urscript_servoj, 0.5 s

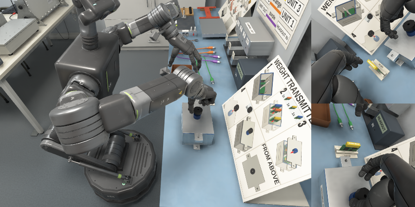R joints -33 133 50 110 121 -42 -6, 487 -146 117, 0 0 -100, 60 80 0, 46, tips 19 16 124, 23 77 125, 6 77 125, -10 40 66, -22 39 60. L joints 114 27 -70 119 78 -99 75, 425 24 178, 0 0 -100, -97 26 0, 96, tips 15 12 123, 21 -106 124, 4 -106 125, -13 -107 122, -28 -104 102. Torso joints 180. Base. Camera 429 -681 669, -13 69 -71, 99 13 -6
servoj([-0.5802, 2.3214, 0.8729, 1.9224, 2.1176, -0.7315, -0.1027]) # right
rq_move(133) # right
set_thumb([0.019, 0.016, 0.124]) # right
set_index([0.023, 0.077, 0.125]) # right
set_middle([0.006, 0.077, 0.125]) # right
set_ring([-0.010, 0.040, 0.066]) # right
set_little([-0.022, 0.039, 0.060]) # right
servoj([1.9883, 0.4639, -1.2196, 2.0715, 1.3540, -1.7272, 1.3041]) # left
rq_move(0) # left
set_thumb([0.015, 0.012, 0.123]) # left
set_index([0.021, -0.106, 0.124]) # left
set_middle([0.004, -0.106, 0.125]) # left
set_ring([-0.013, -0.107, 0.122]) # left
set_little([-0.028, -0.104, 0.102]) # left
set_torso([0.180])
set_base([0.000, 0.000, 0.0000])

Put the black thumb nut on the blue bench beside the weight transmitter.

servoj([-0.5760, 2.2759, 0.8729, 1.9153, 2.1285, -0.7650, -0.1506]) # right
rq_move(132) # right
set_thumb([0.016, 0.015, 0.125]) # right
set_middle([0.006, 0.078, 0.125]) # right
set_little([-0.021, 0.039, 0.060]) # right
servoj([1.9889, 0.4637, -1.2194, 2.0703, 1.3544, -1.7277, 1.3031]) # left
set_base([0.000, 0.000, 0.0006])
